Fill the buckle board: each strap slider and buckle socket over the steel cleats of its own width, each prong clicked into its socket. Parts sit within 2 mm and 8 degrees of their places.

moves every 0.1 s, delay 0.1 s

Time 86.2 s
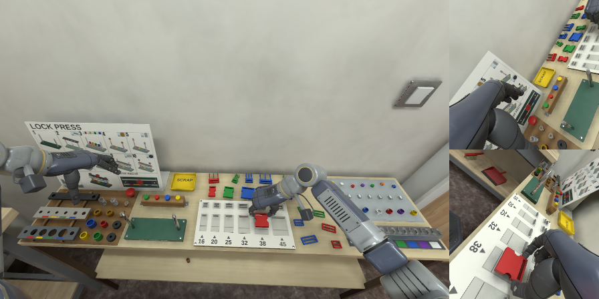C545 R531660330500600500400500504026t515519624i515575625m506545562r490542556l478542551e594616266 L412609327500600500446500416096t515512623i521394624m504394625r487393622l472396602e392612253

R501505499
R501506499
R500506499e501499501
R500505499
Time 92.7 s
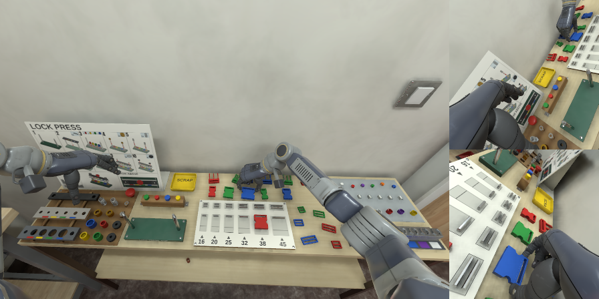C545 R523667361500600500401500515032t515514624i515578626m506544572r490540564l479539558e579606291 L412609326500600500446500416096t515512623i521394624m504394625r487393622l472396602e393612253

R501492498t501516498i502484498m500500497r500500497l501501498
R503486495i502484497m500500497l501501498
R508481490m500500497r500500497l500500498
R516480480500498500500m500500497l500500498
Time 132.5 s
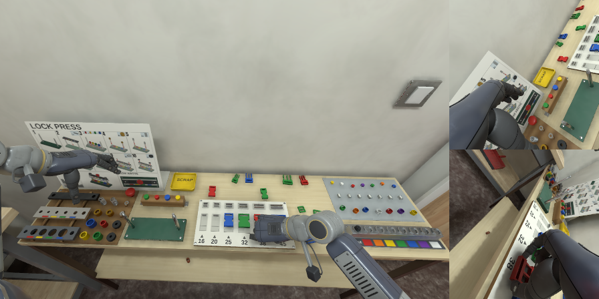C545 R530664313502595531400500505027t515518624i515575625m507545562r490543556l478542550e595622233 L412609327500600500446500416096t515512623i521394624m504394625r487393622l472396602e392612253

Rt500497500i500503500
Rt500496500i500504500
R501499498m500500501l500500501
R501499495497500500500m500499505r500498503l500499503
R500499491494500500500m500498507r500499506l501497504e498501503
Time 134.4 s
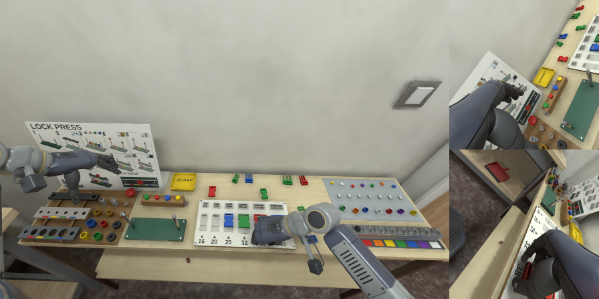C545 R530664308501599511400501504017t515525624i515569626m507544574r490540566l479539559e594623239 L412609327500600500446500416096t515512623i521394624m504394625r487393622l472396602e392612253

R500500500494500500500i500495499m499500500r500500499
R500500501495500500500i499501501r500500501l500500501
R501500501496500500500t500503500i500498500
R501499500t500501500i500502500
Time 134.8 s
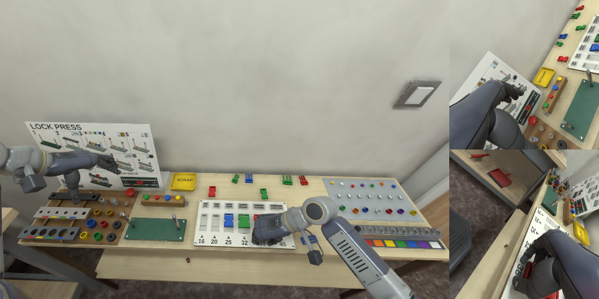C545 R530664308500600502400500504013t515526624i515565625m506543574r490540565l479539559e594623243 L412609327500600500446500416096t515512623i521394624m504394625r487393622l472396602e392612253

R501499502i500501500
R501500507t500499500
R501500510
R501500511
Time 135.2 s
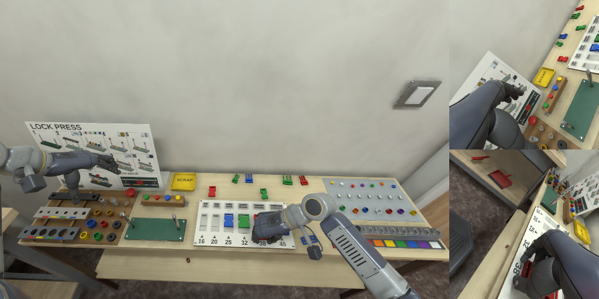C545 R531664310500600500400500504012t515528624i515567625m506544574r490540566l478539560e594622246 L412609327500600500446500416096t515512623i521394624m504394625r487393622l472396602e392612253

R500499511
R501499511
R501500510
R502500510
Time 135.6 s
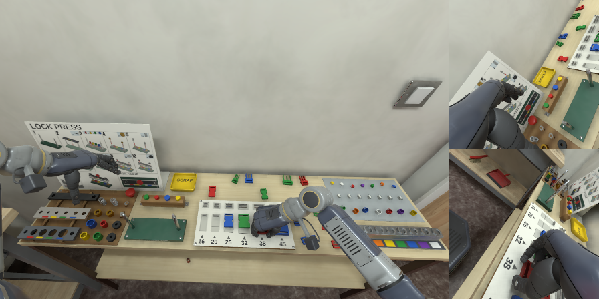C545 R531664315500600500400500504013t517527624i516567625m506544574r490540566l478539560e595621251 L412609327500600500446500416096t515512623i521394624m504394625r487393622l472396602e392612253

R503499511t496499500
R503500511t494499500
R503500511t493499500
Rt494501500i497500500
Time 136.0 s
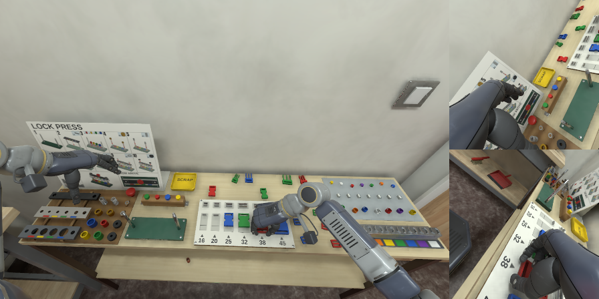C545 R531664317500600499400500502013t520527624i518566625m506544574r490540566l478539560e595620255 L412609327500600500446500416096t515512623i521394624m504394625r487393622l472396602e392612254

R503500508t496506499i498495499m500500499r500500499l501500499
R503500504t496511497i499490497m501500497r500500497l501500497
R502500500
R501500496t497505499i499494498m500500497r500500497l501500497
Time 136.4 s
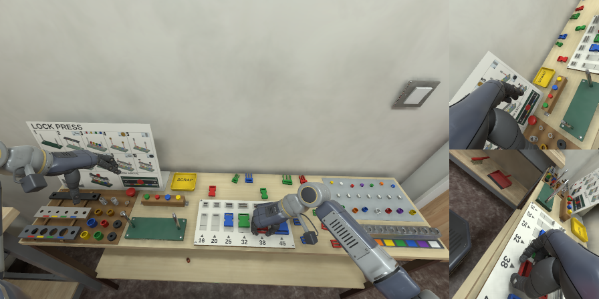C545 R531664317500600499400500503009t519530624i517565625m506544573r490540565l479539559e595621254 L412609327500600500446500416096t515512623i521394624m504394625r487393622l472396602e392612254

R501500493t497499500i499500500m500500497r500500497l501500498
R501499489t497496501i499503501m500500497l500500498
R500498488t498495501i499504501m500500497r500501498l500501498
R500498493t499493502i499507502m500500506r500500505l500500504
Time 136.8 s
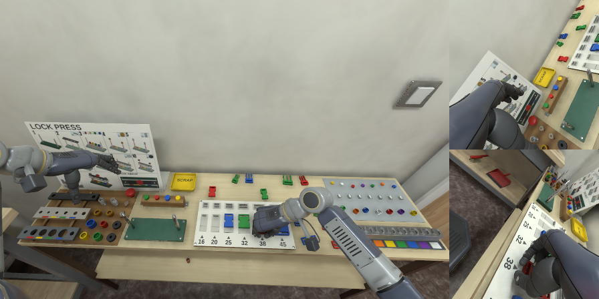C545 R531664313500600500400500504003t516534623i516560624m506544569r490540561l479539555e594622249 L412609327500600500446500416096t515512623i521394624m504394625r487393622l472396602e392612253

hold
hold
hold
R500494499t500494500i500506500
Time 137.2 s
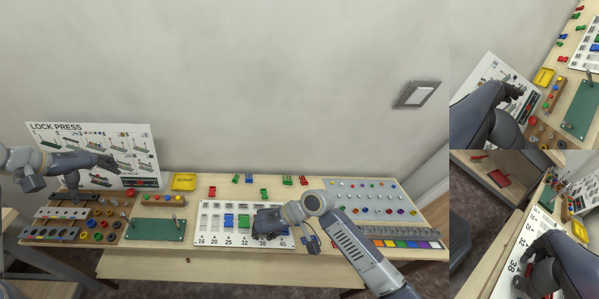C545 R531664312500600500400500504013t515527625i515567626m507544574r490540566l479539559e594622248 L412609327500600500446500416096t515512623i521394624m504394625r487393622l472396602e392612253

R501487500t500488500i500511500
R506482507
R512482517501501500500
R518486529503502500500
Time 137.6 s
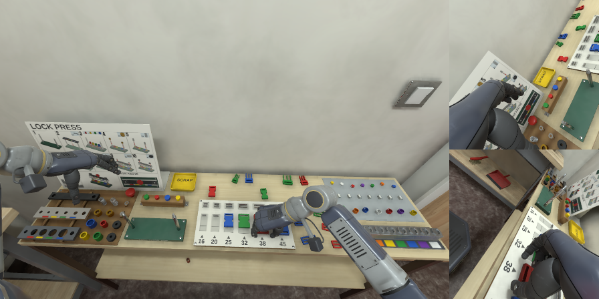C545 R532659313500600501400500504027t515518625i515576626m507544575r490540566l479539559e595621250 L412609327500600500446500416096t515512623i521394624m504394625r487393622l472396602e392612253

R523491537503502500500
R526495540503502500500e508485524
R526498541504502500500e507485523
R526499542505502500500e504486523
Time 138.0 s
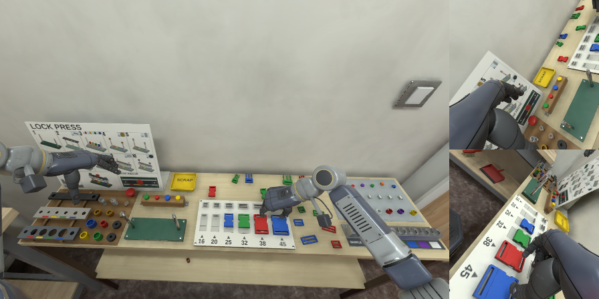C545 R541654329500600504400500507031t515515625i515578626m507544575r490540566l479539559e599615260 L412609327500600500446500416096t515512623i521394624m504394625r487393622l472396602e392612253

R526500541504502500500e501486524
R526500541504502499500e499485525
R526500541505502499500e497485525
R525502541504502500500e494485526
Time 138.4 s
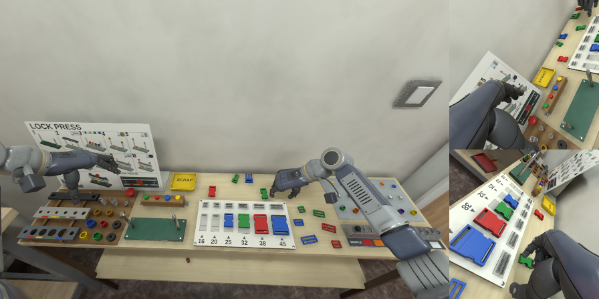C545 R553654348501600510400500510031t515515625i515578626m507544575r490540566l479539559e599608270 L412609327500600500446500416096t515512623i521394624m504394625r487393622l472396602e392612253

R525505539504502500500e491485527
R521509533504502499500e490487523
R516512524503502499500
R510511515
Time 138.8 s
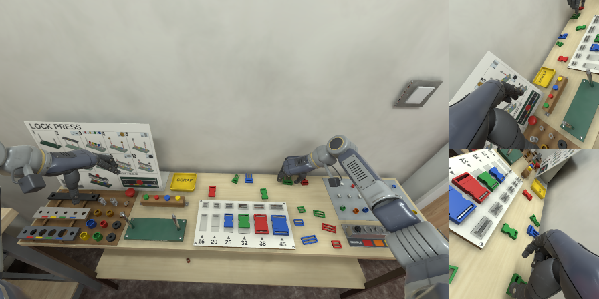C545 R563657365502599515401500512031t515515625i515578626m507544575r490540566l479539559e596602282 L412609326500600500446500416096t515512623i521394624m504394625r487393622l472396602e392612253

R506509508
R503505503
hold
R501499499501501500500
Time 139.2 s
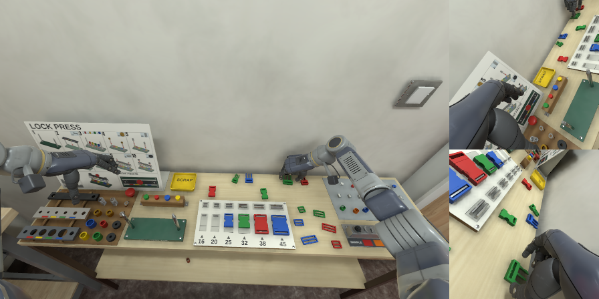C545 R566661370502599516401500513031t515515625i515578626m507544575r490540566l479539559e593600286 L412609326500600500446500416096t515512623i521394624m504394625r487393622l472396602e392612253

hold
hold
R500504498
R500509498
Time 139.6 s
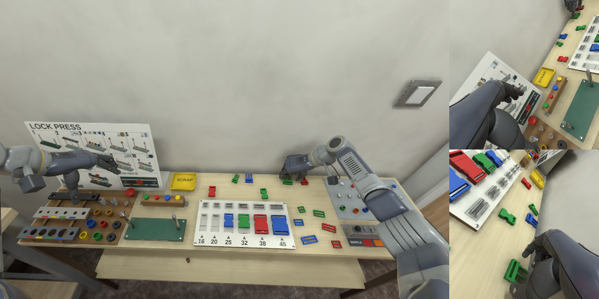C545 R566661370502599517401500514031t515515625i515578626m507544575r490540566l479539559e593601286 L412609326500600500446500416096t515512623i521394624m504394625r487393622l472396602e392612253

R500510499
R500508499
R500506498
R500505498
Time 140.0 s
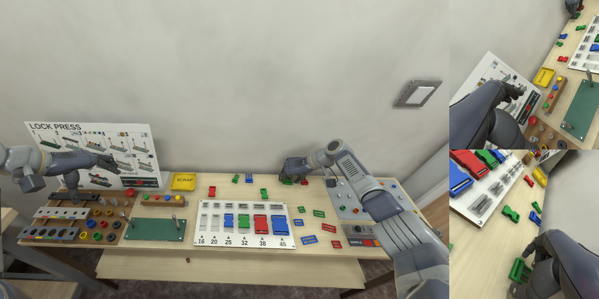C545 R566665370502599517401500514031t515515625i515578626m507544575r490540566l479539559e592602286 L412609326500600500446500416096t515512623i521394624m504394625r487393622l472396602e392612253

R500502499
hold
hold
hold
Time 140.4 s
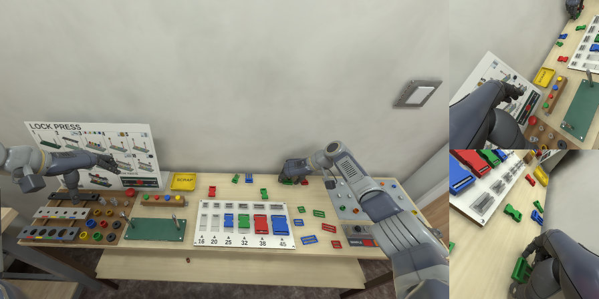C545 R566666370502599517401500514031t515515625i515578626m507544575r490540566l479539559e591602286 L412609326500600500446500416096t515512623i521394624m504394625r487393622l472396602e392612253

Rt500506500i500494500
hold
Rt500506500i500494500
Rt500505500i500494500
Rt500503499i500495499m500500499
Rt501509498i501490498m500500497r500500498l500500498
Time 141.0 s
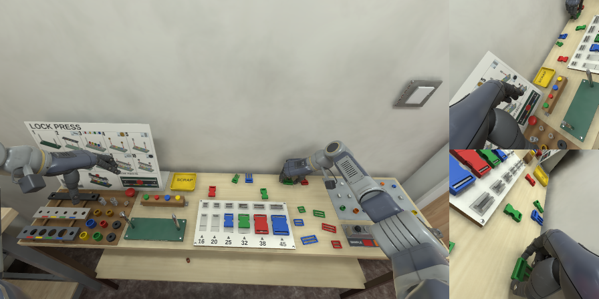C545 R566666370502599517401500514023t515520625i515573626m507544575r490540566l479539559e591602286 L412609326500600500446500416096t515512623i521394624m504394625r487393622l472396602e392612253

Rt501514497i502486496r500500497
Rt501515497i501486497m500500497l501500497
R500498499t501516497i501485497m500500497r500500497
R500494499m500500497r500500497l501500498
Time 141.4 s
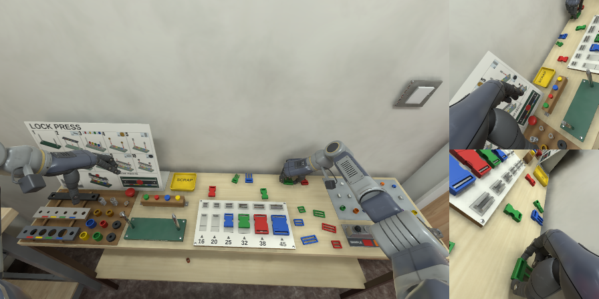C545 R566666370502599517401500514021t515521624i516570625m507544572r490540564l479539557e591602286 L412609326500600500446500416096t515512623i521394624m504394625r487393622l472396602e392612253

R499488497m500500497r500500497l500500498
R495482492500499500500i502485496m500500497r500500497l500500498
R488479483
R479479474500499500500m500500497r500501497l500501498e515507479
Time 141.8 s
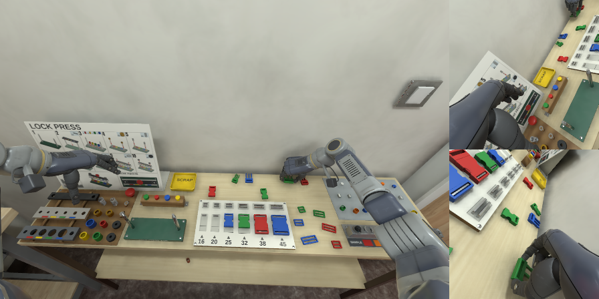C545 R565662369502599517401500514021t515521624i515571626m507544568r491540560l479539554e593602284 L412609326500600500446500416096t515512623i521394624m504394625r487393622l472396602e392612253

R473483465500498500500
R469489460500498500500m500500497l500501498
R466494459500498500500t500515497m500501498r499501499
R465498459
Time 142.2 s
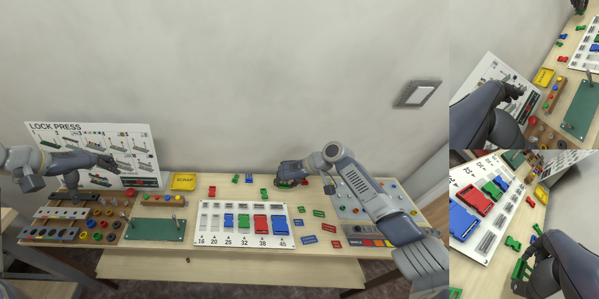C545 R554654355502598518401500512021t515521625i515571625m507544564r491541558l479540552e599607273 L412609326500600500446500416096t515512623i521394624m504394625r487393622l472396602e392612253

R466499458499498501500e498515477
R466499458499497501500r500501499l500501499e497513478
R467499458e494514479
R467500458500498500500e492515479
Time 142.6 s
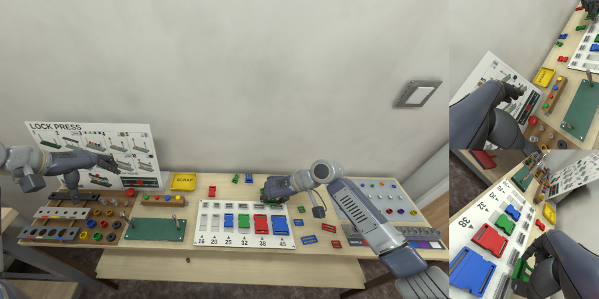C545 R539654337501599517400500509022t514521624i515571625m507545563r490542557l478541551e598615261 L412609327500600500446500416096t515512623i521394624m504394625r487393622l472396602e392612253

R466501459500498500500e490514480
R467502459500498500500e489514481
R471505463500498500500e489512482
R477510471
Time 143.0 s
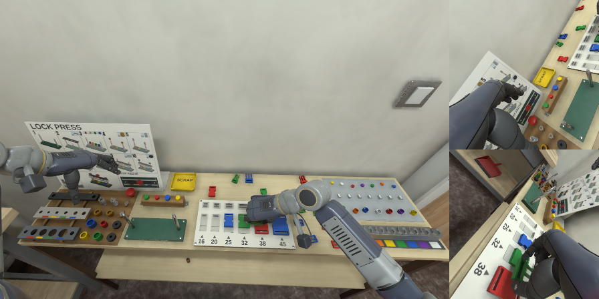C545 R523655319501598518400500506022t514521624i515571625m507545563r490542556l478542551e594622252 L412609327500600500446500416096t515512623i521394624m504394625r487393622l472396602e392612253

R484512480499499501500
R492511488
R497508495500499500500
R500504498
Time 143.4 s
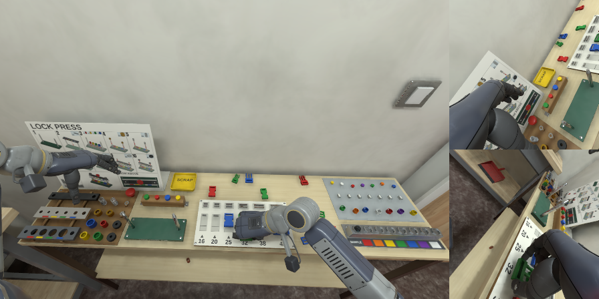C545 R516660310500599517400499504022t514521624i515570625m507545563r490542556l478542551e590625246 L412609327500600500446500416096t515512623i521394624m504394625r487393622l472396602e392612253

hold
hold
R500503498500502500500
R499507498500503500500
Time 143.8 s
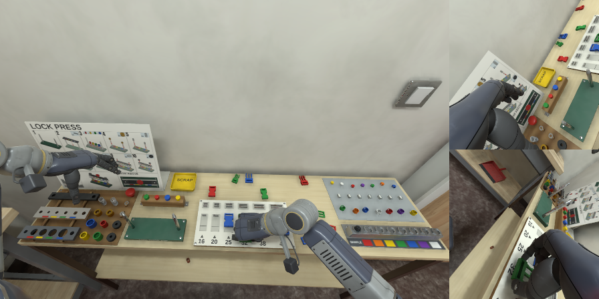C545 R515660309500598517400500504022t514521624i515570625m507545563r490542556l478542551e590625245 L412609327500600500446500416096t515512623i521394624m504394625r487393622l472396602e392612253

R499508499
R501507500
R501504502
R500501505
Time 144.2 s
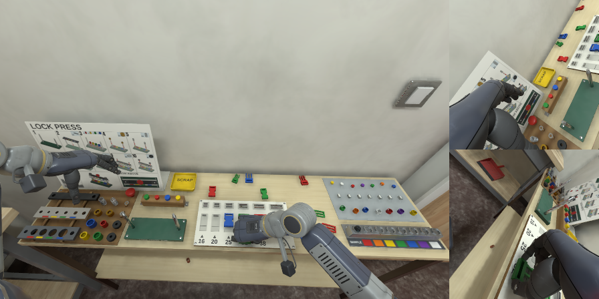C545 R515664309501599517400500506022t514521624i515571625m507545563r490542556l478542551e589626244 L412609327500600500446500416096t515512623i521394624m504394625r487393622l472396602e392612253

R500500507
R501499508
R501499505
hold
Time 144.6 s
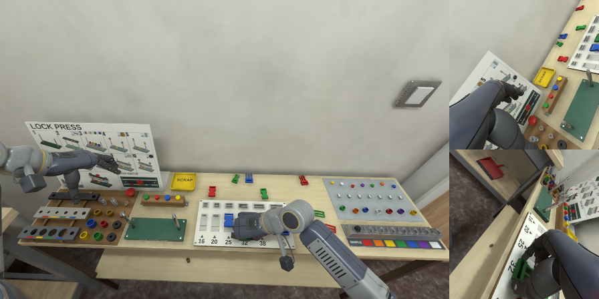C545 R515664313501599517400500506022t514521624i515570625m507545563r490542556l478542551e588626247 L412609327500600500446500416096t515512623i521394624m504394625r487393622l472396602e392612253

hold
Ri502486497r500501500
R501499500t500507499i501493499
R501500500t500499500i500501500r500499500
Rt500498500i500501500r500499500
Rt500497500i500503500
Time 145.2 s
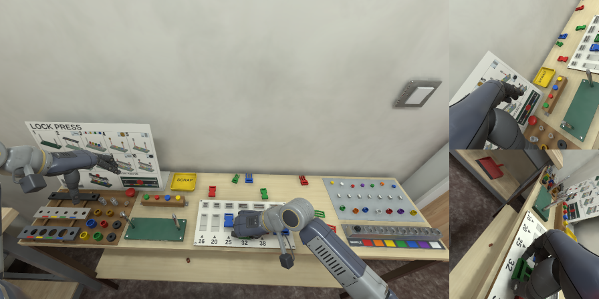C545 R515664313501599517400500506023t514520625i515571626m507545563r490542556l478542551e588626247 L412609327500600500446500416096t515512623i521394624m504394625r487393622l472396602e392612253

Rt500497500i500503500
R500499498t500496500i500505500m500499503r500499502l500499502
R500499494497500500500t500498500m500499507r500499504l500499503
R501500491493500501500t501499500m500498507l501498506
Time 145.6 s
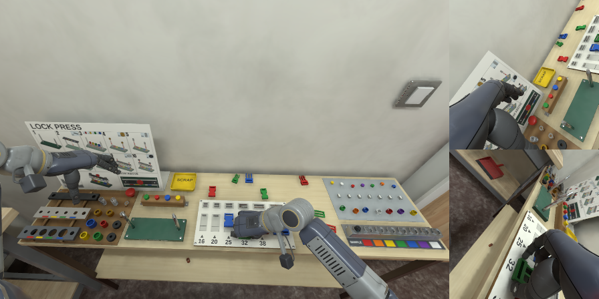C545 R515664313501599517400500506028t514517625i515575626m507545564r490541557l478541551e588626247 L412609327500600500446500416096t515512623i521394624m504394625r487393622l472396602e392612253

R501500490491499501500m500500506r500499506l500499504
R500499490492499500500m500500504
R500499494m500501503r500500504l500500502
R500500497498500500500r500500502
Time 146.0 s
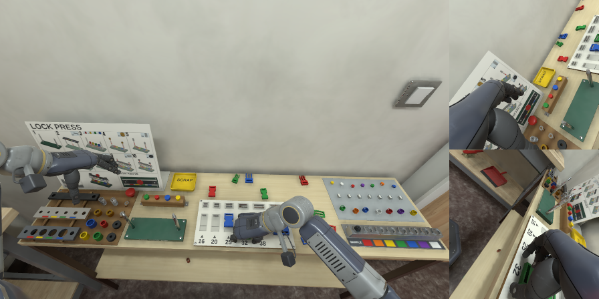C545 R515664308500600505400500506030t515516625i515578626m507543573r490540564l478540557e588625249 L412609327500600500446500416096t515512623i521394624m504394625r487393622l472396602e392612253

Rr500500502
Rl500500502
Rt500505500i500495500m500500501l501500502
R501499499t500512500i500487500
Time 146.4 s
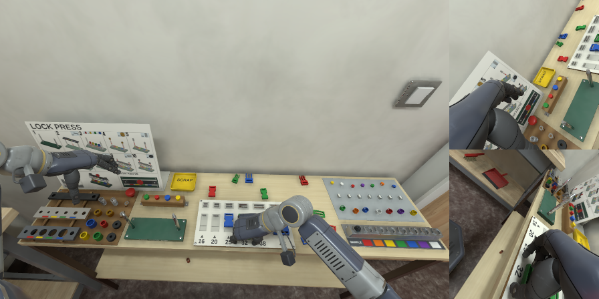C545 R515664308500600504400500506030t515516625i515578626m507544574r490540566l478539559e588625249 L412609327500600500446500416096t515512623i521394624m504394625r487393622l472396602e392612253

R501499499499500500500t500512500i500487500
Rt500507500i500493500
R501500499499499500500t500504500i500497500
R501500499499499500500t500502499i501495499
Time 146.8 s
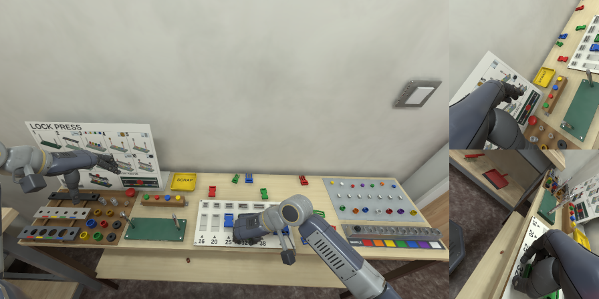C545 R515664308500600503400500505012t515527625i515565626m507544574r490540566l479539560e588625250 L412609327500600500446500416096t515512623i521394624m504394625r487393622l472396602e392612253

R501499500499500500500t500507498i501491498m500500498r500501498l500500498
R501499500498500500500t500501500i500500499m499500500r499500500l500499500
Ri500503501
R501500500t500498501i499505501m500500501r500500501l500500501
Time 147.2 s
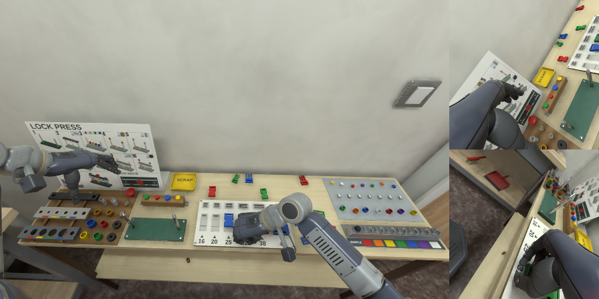C545 R515664308500600500400500505006t515531624i516560624m506544574r490540565l479539559e589625251 L412609327500600500446500416096t515512623i521394624m504394625r487393622l472396602e392612253

R501500501
R501500505
R501500510
R501500513
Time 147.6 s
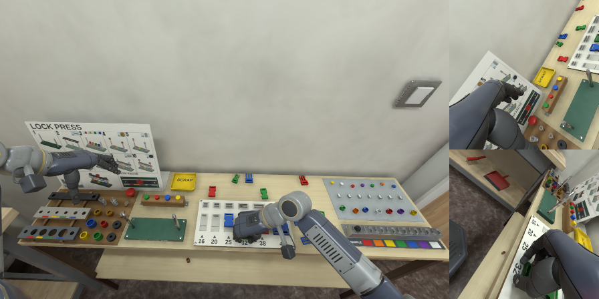C545 R515664310500600500400500505009t515529624i515564625m507544574r490540566l479539560e589625252 L412609327500600500446500416096t515512623i521394624m504394625r487393622l472396602e392612253

R501499513
R501499511
R502499510
R502499510
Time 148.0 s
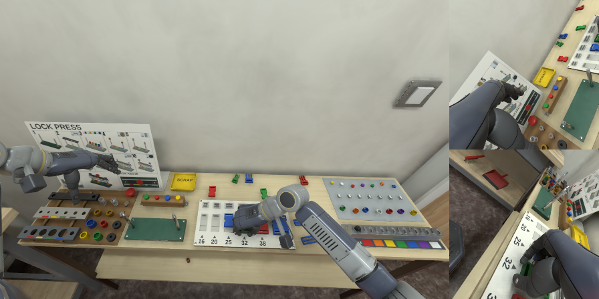C545 R515664315500600500400500504009t517529625i515563625m507544574r490540566l479539560e589623258 L412609327500600500446500416096t515512623i521394624m504394625r487393622l472396602e392612253

R502499512
R503500512t496500500
R504500512t494501499
R504500512
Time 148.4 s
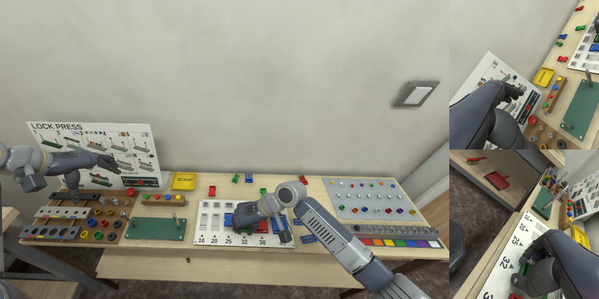C545 R515664318500600498400500503009t519529625i517563625m507544574r490540566l479539560e588622262 L412609327500600500446500416096t515512623i521394624m504394625r487393622l472396602e392612254

R504500511t493501499i498502500
R503500507t492502499i497502500
R503500502t491502500
R502500499t495504499i498498499
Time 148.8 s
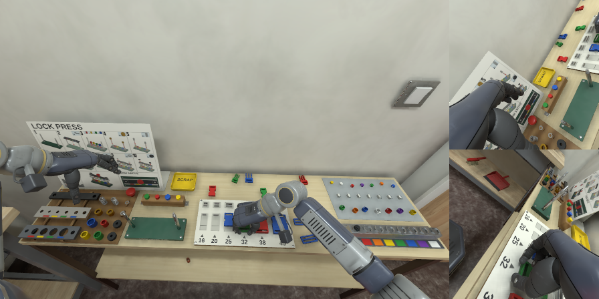C545 R515664317500600499400500503009t518529624i517563625m507544574r490540566l479539560e588622262 L412609327500600500446500416096t515512623i521394624m504394625r487393622l472396602e392612254

R501499496t498509498i500492498m500500497r500500497l500500498
R501499492t500512497i502488497
R500498489t500508498i501492498m500500497r500500497l501500497
R500498491t499493502i499507502m500500502r500500502l500500501
